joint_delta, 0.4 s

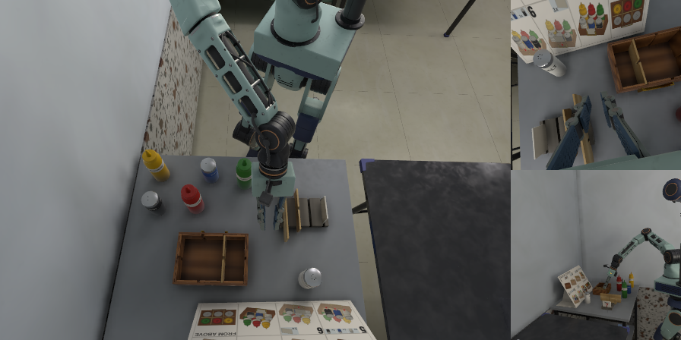R joints -147 -63 -118 115 -101 40 -119, 560 164 127, 38 20 -90, 46 -89 0, 23. Torso joints 408. Base. Camera 759 194 872, -39 -16 -91, -43 90 3

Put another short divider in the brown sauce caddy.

R457479515635286590786500 B500500500
